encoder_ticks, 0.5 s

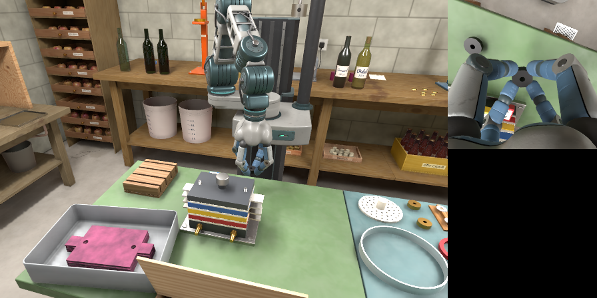R joints 84 -110 26 106 0 49 -36, 422 8 74, 0 0 -100, 46 89 0, 24, tips 0 -22 157, 22 0 157, 0 21 157, -21 0 157. Torso joints 545. Base. Camera 1117 77 510, -86 -19 -48, -22 98 1
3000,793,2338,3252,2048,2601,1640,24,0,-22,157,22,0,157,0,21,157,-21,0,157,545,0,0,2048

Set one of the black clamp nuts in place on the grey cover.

2925,886,2275,3084,2046,2834,1617,9,0,-11,152,4,0,148,0,4,148,-3,0,148,545,0,0,2048
